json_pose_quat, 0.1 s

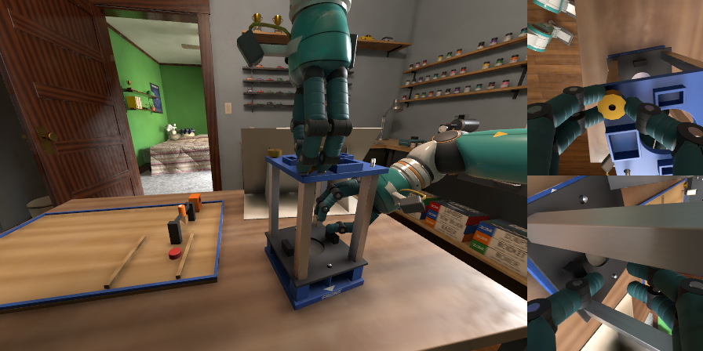R 527 13 97, -23 78 -58, -17 56 81, 21, tips 0 -20 145, 12 19 146, -12 19 146. L 421 51 238, 0 0 -100, 90 43 0, 15, tips 0 16 144, 12 -17 145, -12 -16 145. Base. Head 19 17. Camera 195 31 284, 90 32 -30, 33 -94 0
{"right": {"position": [0.527, 0.013, 0.097], "rotation": [0.067, 0.128, -0.880, -0.453], "gripper": 0.021, "thumb": [0.000, -0.020, 0.145], "index": [0.012, 0.019, 0.146], "middle": [-0.012, 0.019, 0.146]}, "left": {"position": [0.421, 0.051, 0.238], "rotation": [0.000, 0.535, 0.845, -0.003], "gripper": 0.015, "thumb": [0.000, 0.016, 0.144], "index": [0.012, -0.017, 0.145], "middle": [-0.012, -0.016, 0.145]}, "base": [0.000, 0.000, 0.000], "head": [0.339, 0.301]}

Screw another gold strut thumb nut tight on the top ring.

{"right": {"position": [0.527, 0.012, 0.094], "rotation": [0.067, 0.128, -0.880, -0.452], "gripper": 0.029, "thumb": [0.000, -0.027, 0.147]}, "left": {"position": [0.422, 0.049, 0.239], "rotation": [0.000, 0.732, 0.681, -0.002], "gripper": 0.001, "thumb": [0.000, -0.005, 0.134], "index": [0.012, 0.000, 0.138], "middle": [-0.012, 0.000, 0.139]}}
